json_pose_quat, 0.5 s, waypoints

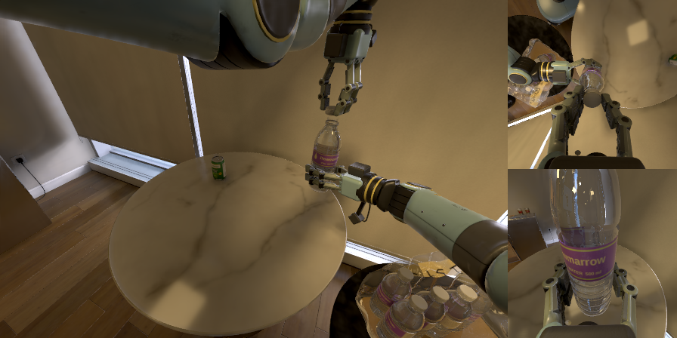R 655 83 1038, 47 86 -17, 88 -48 -1, 52. L 641 70 1213, -1 0 -100, 43 90 0, 30. Head 25 33. Camera 152 38 1351, 76 35 -55, 42 -91 0
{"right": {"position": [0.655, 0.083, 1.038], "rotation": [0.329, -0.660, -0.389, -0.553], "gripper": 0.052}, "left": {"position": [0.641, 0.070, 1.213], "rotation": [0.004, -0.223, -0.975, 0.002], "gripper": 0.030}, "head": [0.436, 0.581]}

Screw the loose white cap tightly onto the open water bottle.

{"right": {"position": [0.655, 0.084, 1.040], "rotation": [0.327, -0.660, -0.391, -0.552], "gripper": 0.050}, "left": {"position": [0.643, 0.068, 1.209], "gripper": 0.020}, "head": [0.437, 0.582]}
